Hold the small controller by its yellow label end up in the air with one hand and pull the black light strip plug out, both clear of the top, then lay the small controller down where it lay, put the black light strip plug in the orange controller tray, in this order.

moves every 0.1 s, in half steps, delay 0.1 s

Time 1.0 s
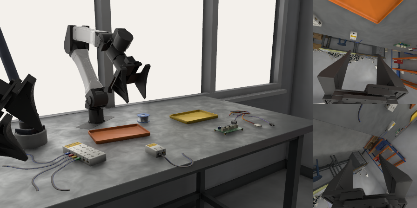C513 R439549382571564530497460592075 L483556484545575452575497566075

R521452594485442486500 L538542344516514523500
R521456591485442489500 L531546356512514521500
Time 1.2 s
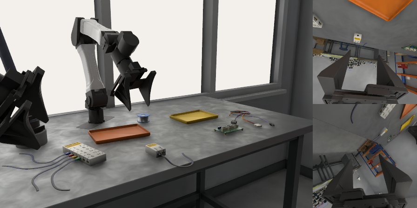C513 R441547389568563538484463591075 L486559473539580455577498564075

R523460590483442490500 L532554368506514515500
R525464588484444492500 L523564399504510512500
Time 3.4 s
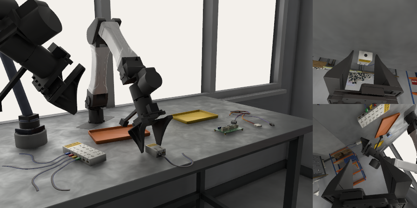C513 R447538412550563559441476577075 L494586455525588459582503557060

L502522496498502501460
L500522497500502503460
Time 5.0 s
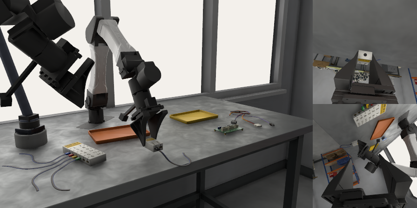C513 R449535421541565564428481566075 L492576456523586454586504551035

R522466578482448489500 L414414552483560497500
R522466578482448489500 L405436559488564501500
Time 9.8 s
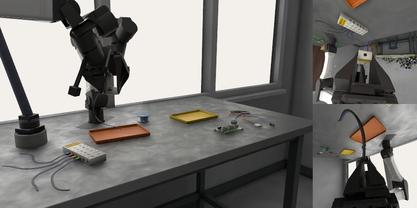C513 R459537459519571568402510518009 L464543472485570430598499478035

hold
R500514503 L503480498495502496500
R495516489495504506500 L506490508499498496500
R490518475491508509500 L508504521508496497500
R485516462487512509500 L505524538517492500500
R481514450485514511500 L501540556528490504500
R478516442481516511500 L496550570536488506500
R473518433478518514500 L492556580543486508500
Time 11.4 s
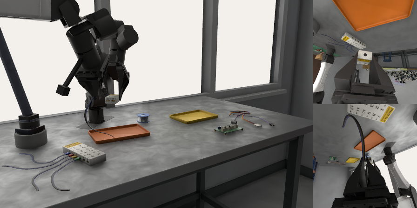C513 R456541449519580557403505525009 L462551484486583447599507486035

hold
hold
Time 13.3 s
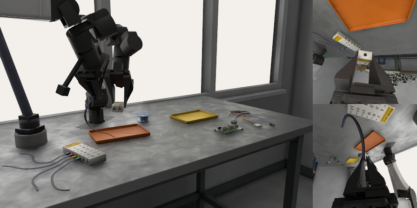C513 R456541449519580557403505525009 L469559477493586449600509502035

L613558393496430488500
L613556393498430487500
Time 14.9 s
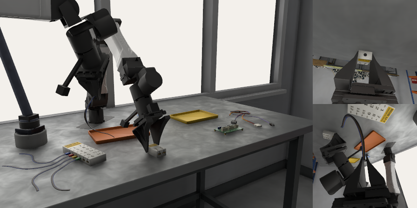C513 R456541449519580557403505525009 L494586454527586457582503557045

hold
hold
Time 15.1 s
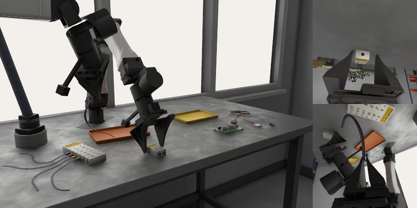C513 R456541449519580557403505525009 L496586455528586459581501558062

hold
L486520498
L488492497500500503500
R495496489 L490458500497500502500
R502498506499506498500 L493428517498494501500
R512498526500510497500 L493404542498488501500
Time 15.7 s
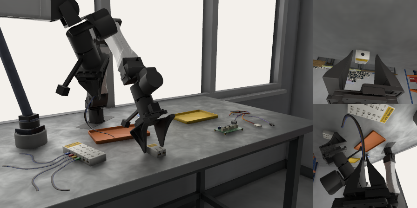C513 R456541449519580557403505525009 L495586456528587459581501558063

R520498555502518496500 L490398579498480501500
R528496583504528495500 L488410613498470501500
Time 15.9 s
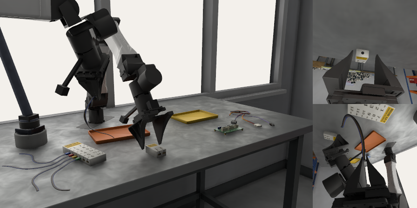C513 R456541450520580556404505527009 L494580459528587460580502560063

R534494614506536495500 L485436649502462503500
R539490632508546497500 L475470679507456507500
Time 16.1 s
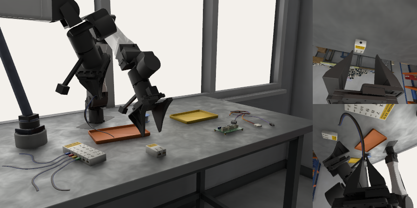C513 R456541457522580555405505531009 L496571465534584458576502565063

R544484639509556496500 L466494691511458512500
R543482641512562496500 L466494685511460512500
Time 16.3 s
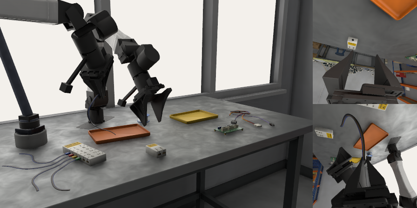C513 R458541466526580554408505538009 L494570478536585463569502573063

R533488634509566499500 L469484676505462511500
R525498626504566502500 L472476666501464509500
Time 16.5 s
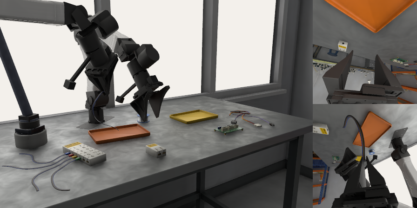C513 R459540476533579552413504548009 L494569490539586468560502580063

R522502622502568503500 L469474661501466509500
R524506621502568503500 L465476659501466509500
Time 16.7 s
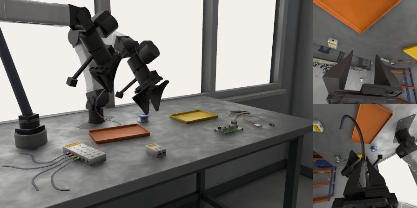C513 R461539486539578549419504559009 L494565502544585472551502586063

R522524615500564507500 L468468657500468507500
R519548605499560508500 L475460656501468504500
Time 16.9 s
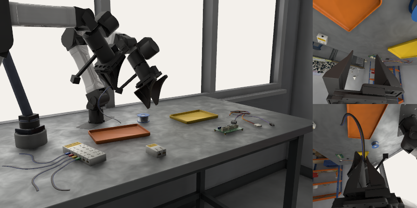C513 R463538496545577546427502569009 L494562513547585477541502591063

R516594580494550512500 L477462655501470504500
R512636551489538515500 L479466651499472506500
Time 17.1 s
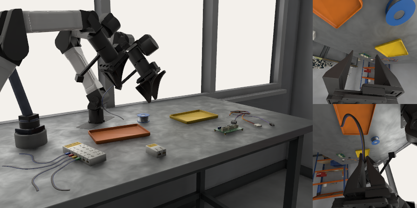C513 R465540504550576542435500576009 L493560526550585483530502595063

R510662520485528521500 L484468648497474507500
R515664504488518521500 L490470646496474508500
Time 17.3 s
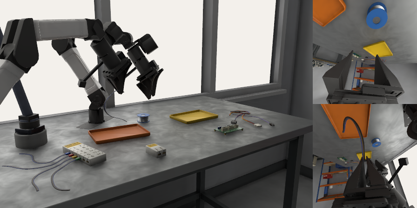C513 R465550507549579536440500580009 L492558537550586489519502598063

R516654501491512519500 L491472645496476508500
R515644504493508515500 L491474645495476506500
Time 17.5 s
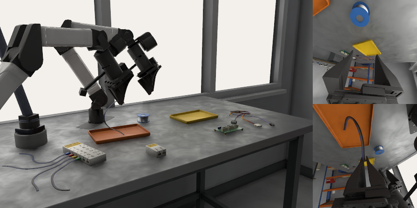C513 R465560506546583532443500582009 L491556549550586494508502600063

R516630505498506511500 L491474637495478504500
R515616504499504508500 L493470626496480501500
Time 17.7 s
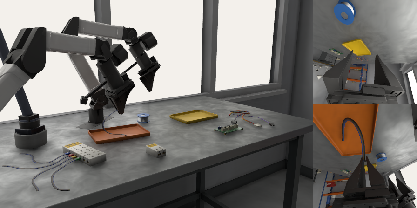C513 R465568506544585530443500582009 L490555560549587498499503600063

R512598503 L497472601497486500500
R511578505 L500476574497492500500
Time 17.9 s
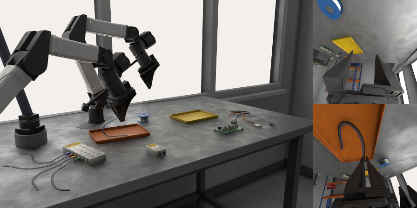C513 R466574506542586529444500583009 L490553570548587501492503600063

R511558505 L501482542
R510544503 L501488519496502498500
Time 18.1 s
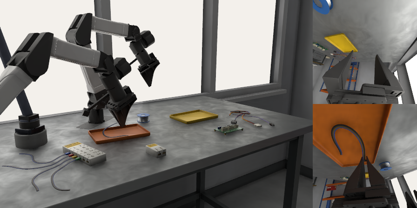C513 R466577506542586529443500583009 L490552575548588502489503599063

hold
hold
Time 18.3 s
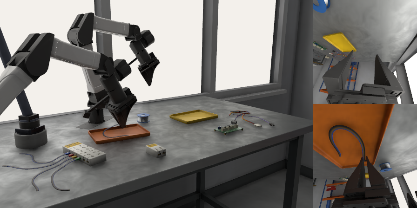C513 R466578507543585530443500582009 L490552575548587502490504599063

hold
hold
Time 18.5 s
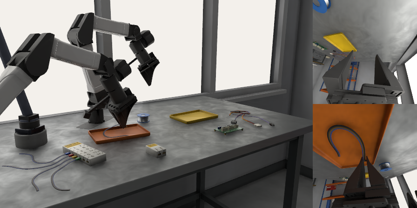C513 R466578507543585530443499582009 L490552575549587501490504599063

R504536495 L503492500499502498500
R504542492499502506521
R504544492
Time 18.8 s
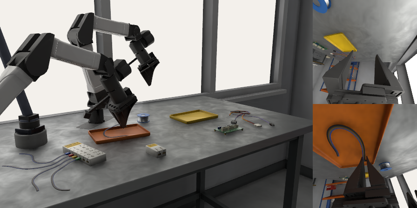C513 R467578507543585531443499582009 L490552575549587501490504599063

hold
hold
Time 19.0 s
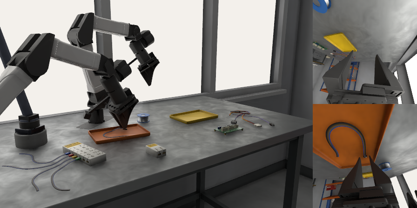C513 R466579507543585531443499582030 L490552575549587501490504599063

R504528495
R501508494
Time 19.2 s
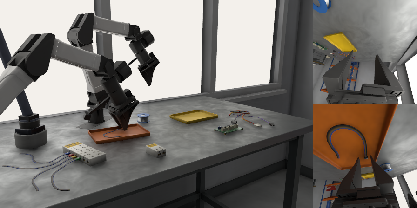C513 R467579507543585531443499582030 L490552575549587501490504599063

R500480493498502504500
R493438493501502502500
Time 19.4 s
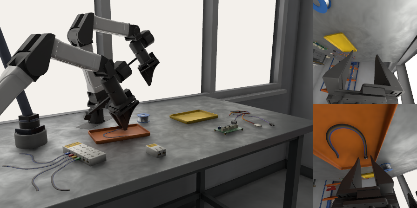C513 R467579507543585531443499582030 L490552575549587501490504599063

R483394493502502499500
R468368486
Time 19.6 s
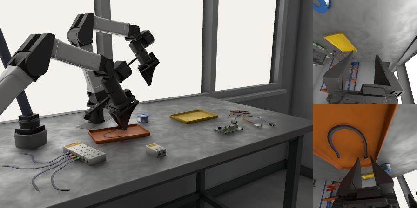C513 R466578506542586530444499583030 L490552575549587501490504599063

R450354472500502497500
R437350457498502497500
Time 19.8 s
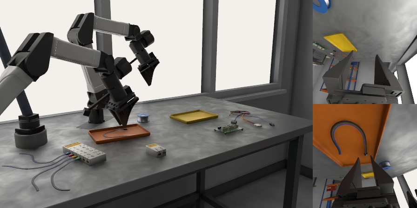C513 R465573506542586530444499583030 L490552575549587501490504599063

R430354455498502497500
R437370461
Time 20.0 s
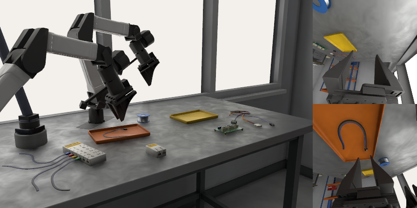C513 R462564503542586529444500583030 L490552575549587501490504599063

R450396469500502497500
R468428476
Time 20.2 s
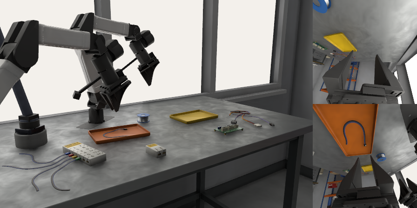C513 R458556501543586529443500582030 L490552575549587501490504599063

R481452484
hold
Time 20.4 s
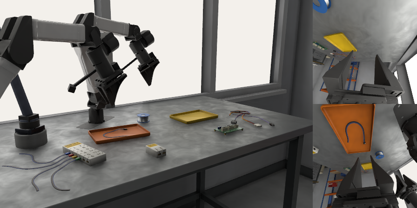C513 R456552500542586529443500582030 L490552575549587501490504599063

hold
hold
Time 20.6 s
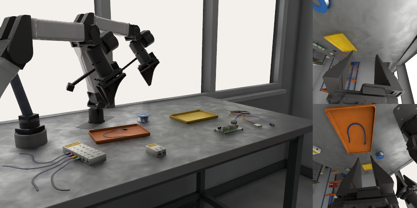C513 R455553499542587527444501583030 L490552575549587501490504599063

hold
hold
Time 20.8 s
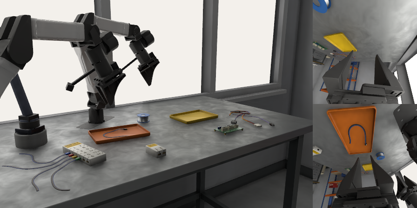C513 R455553499541587527444501583030 L490552575549587501490504599063

hold
hold
